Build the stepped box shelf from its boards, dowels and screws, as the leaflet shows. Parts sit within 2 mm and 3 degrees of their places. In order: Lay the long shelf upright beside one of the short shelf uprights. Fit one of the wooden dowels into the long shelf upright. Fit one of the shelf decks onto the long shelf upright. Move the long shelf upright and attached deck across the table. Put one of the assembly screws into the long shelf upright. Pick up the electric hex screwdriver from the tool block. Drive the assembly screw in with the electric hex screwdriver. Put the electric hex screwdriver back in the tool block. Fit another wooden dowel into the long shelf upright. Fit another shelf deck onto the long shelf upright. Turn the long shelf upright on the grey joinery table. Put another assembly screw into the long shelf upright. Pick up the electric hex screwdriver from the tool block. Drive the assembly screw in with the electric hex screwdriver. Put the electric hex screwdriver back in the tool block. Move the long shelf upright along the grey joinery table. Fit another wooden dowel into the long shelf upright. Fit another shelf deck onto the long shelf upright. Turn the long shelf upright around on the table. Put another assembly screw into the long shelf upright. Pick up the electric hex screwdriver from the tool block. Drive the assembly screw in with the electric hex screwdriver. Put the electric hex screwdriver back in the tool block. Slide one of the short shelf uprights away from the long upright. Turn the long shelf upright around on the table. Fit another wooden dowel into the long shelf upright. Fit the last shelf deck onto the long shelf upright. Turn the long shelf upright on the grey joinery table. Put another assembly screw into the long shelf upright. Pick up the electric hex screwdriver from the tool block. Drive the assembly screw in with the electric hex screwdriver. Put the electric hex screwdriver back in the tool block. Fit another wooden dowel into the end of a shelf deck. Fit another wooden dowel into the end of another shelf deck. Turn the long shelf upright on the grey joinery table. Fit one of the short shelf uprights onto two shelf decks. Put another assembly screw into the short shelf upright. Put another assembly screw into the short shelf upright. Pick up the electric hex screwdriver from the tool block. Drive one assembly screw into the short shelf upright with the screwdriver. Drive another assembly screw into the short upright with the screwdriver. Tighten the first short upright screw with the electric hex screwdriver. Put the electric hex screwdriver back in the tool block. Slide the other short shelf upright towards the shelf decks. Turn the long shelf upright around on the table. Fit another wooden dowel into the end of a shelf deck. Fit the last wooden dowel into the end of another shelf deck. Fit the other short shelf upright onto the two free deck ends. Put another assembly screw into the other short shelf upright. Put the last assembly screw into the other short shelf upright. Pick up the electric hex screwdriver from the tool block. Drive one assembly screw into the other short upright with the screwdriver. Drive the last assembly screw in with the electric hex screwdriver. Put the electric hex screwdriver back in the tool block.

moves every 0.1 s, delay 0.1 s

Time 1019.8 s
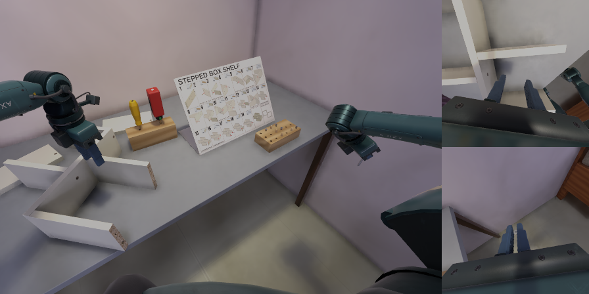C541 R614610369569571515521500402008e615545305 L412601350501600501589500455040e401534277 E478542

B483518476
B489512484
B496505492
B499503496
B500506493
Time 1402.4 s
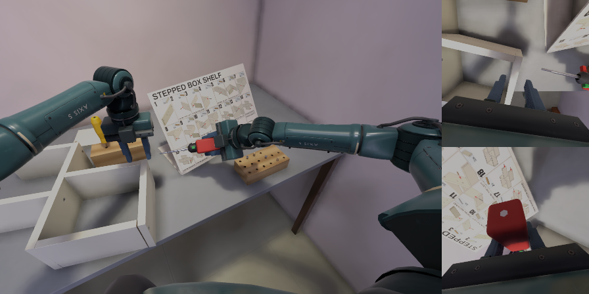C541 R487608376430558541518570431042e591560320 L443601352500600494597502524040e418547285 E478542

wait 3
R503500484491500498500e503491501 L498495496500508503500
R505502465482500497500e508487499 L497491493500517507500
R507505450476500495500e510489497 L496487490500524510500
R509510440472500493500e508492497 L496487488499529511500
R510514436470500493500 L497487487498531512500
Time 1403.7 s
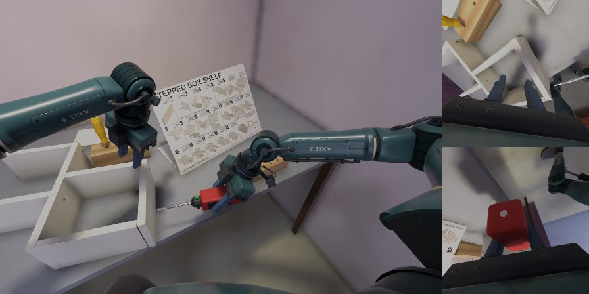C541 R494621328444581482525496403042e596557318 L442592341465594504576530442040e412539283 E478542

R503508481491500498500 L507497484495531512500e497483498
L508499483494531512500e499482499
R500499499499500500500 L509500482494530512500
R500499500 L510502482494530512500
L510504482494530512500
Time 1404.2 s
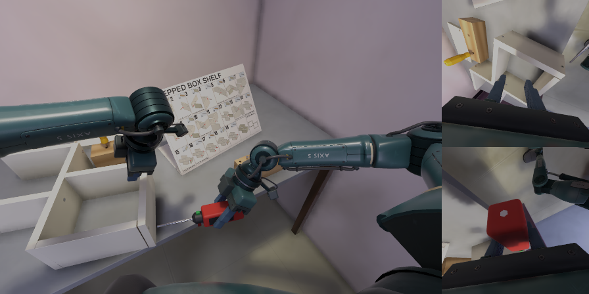C541 R495624321447580472525483405042e595560317 L446591332451585520523534409040e410532282 E478542

L511505481494530512500
R500499500 L512507480494529512500
L512508479494530513500
L511510478494530513500
L511512477494529513500
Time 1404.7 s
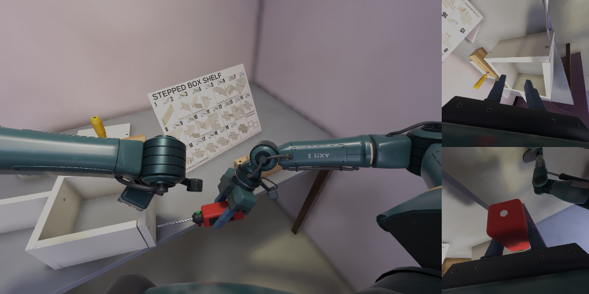C541 R495624321447580472525483405042e595560317 L452595322449576540463522410040e411529282 E478542

L511513477494529513500
L510515476494530513500
L508516475494530513500
L506517475495528512500
L504515479496523509500
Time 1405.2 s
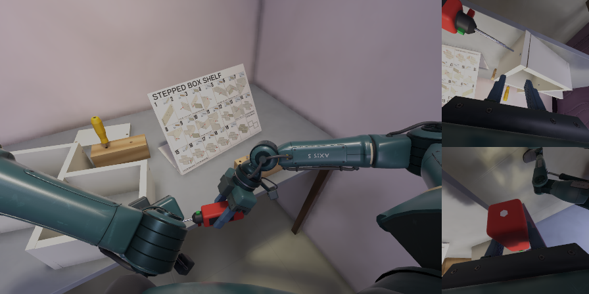C541 R495624321447580472525483405042e595560317 L457602310457571556421500439040e415526283 E478542

L502511485498517507500
L501506492499509504500
hold
hold
L500500500
hold
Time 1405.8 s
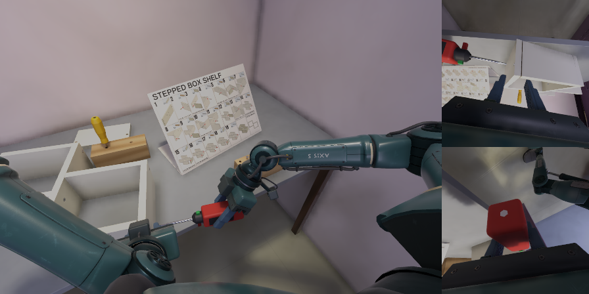C541 R495624321447580472525483405042e595560317 L458607303465569564408489462040e418526284 E478542

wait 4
R497500498 L498496504492501497500
R494502497 L495491509484502493500
R494501497 L493488514477502490500
L493487516472502489500
L493488517470502487500
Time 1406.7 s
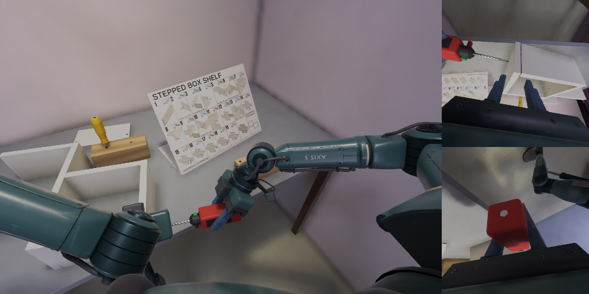C541 R493625320447580472525483405042e594560318 L456604307473584548407489466040e407519278 E478542

L493492516470503486500
L493496515471503487500
L494499514472503488500
L496501510477502489500
L497502507483502492500
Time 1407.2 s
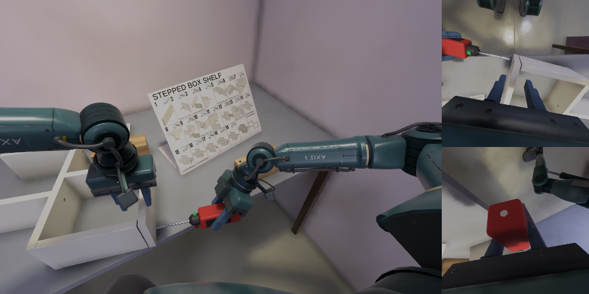C541 R493624320447580472525483405042e594560318 L452600315497600497404496474040e399522273 E478542

L497501504491501496500
L499500501
hold
hold
hold
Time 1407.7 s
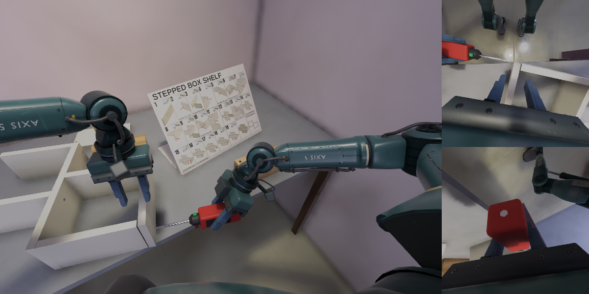C541 R493624320447580472525483405042e594560318 L451600317504598481403500475040e400526275 E478542

hold
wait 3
L500513500
L499526500500501500500
L499534499
L499535499
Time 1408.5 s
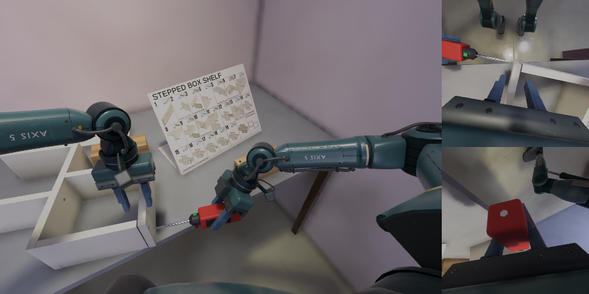C541 R493624320447580472525483405042e594560318 L451608317504598481403500476040e400529275 E478542

L500536499
L500536500
L500532500
L500525500
L499514500
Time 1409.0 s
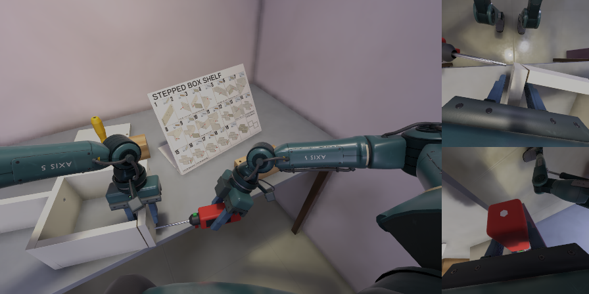C541 R493624320447580472525483405042e594560318 L451625317504598481403500476040e402540277 E478542

hold
hold
hold
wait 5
R498501502
R495502504
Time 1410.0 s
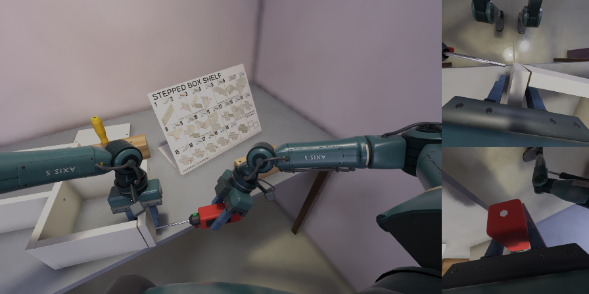C541 R493625320447580472525483405042e594560318 L451628317504598481403499476040e403542277 E478542

R496502504
hold
hold
hold
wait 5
R500498500 L501500500500500501460
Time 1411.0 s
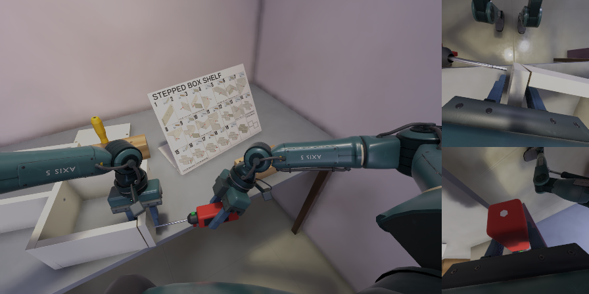C541 R492625321447580472525483405042e592561318 L451628317504598481403499476040e403542277 E478542

hold
L500500500500500500500
hold
hold
hold
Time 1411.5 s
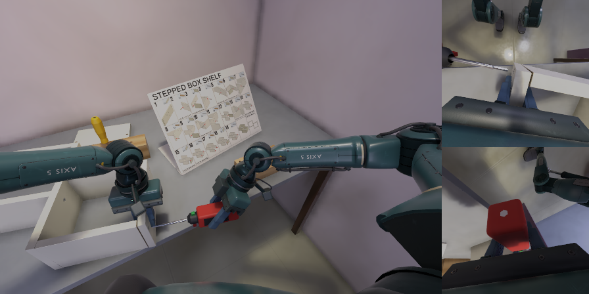C541 R492625321447580472525483405042e592561319 L451628317504598481403499476018e403542278 E478542

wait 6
R497499499
R495499498
R495499498
R497499499
R497499500
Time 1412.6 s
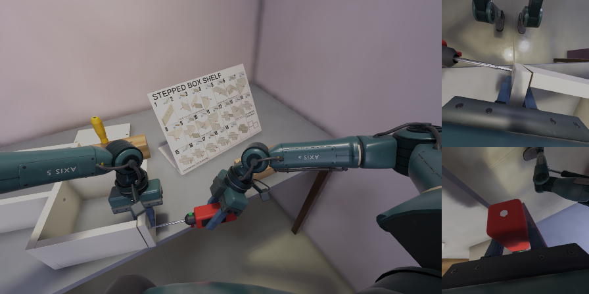C541 R490625320447580472525483405042e591562319 L451628317504598481403499476018e403542278 E478542

R497499500
R498499499
R498499499
L500500500
R497499500 L501500501500500500500
R497499499 L503500501500499500500
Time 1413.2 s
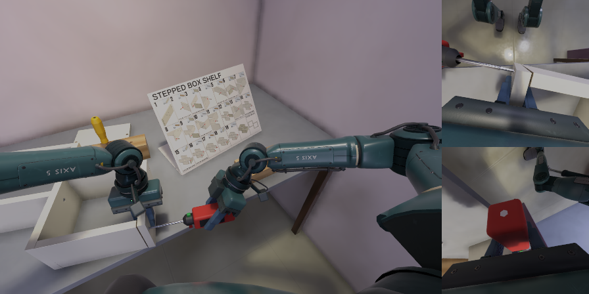C541 R489625320447580472525483405042e590562320 L451628317504598481403499476018e403542277 E478542

R496499499
L504500502
R497499499 L505500501500499500500
hold
hold
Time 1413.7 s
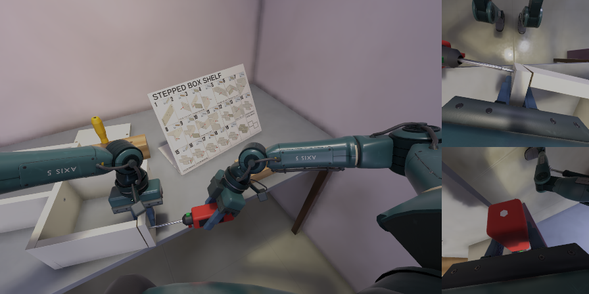C541 R489625320447580474525485404042e590562320 L451628317504598481403499475018e403543278 E478542

hold
R497500498
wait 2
R497499498
Re497498503
hold
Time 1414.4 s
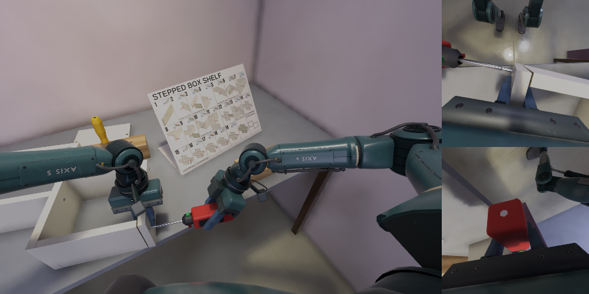C541 R489625321446580475525487404042e590562320 L451628317504598481403499475018e403543278 E478542

hold
R496499497 L506500502
R495499497 L506500502500498500500
L507500502
R494500497
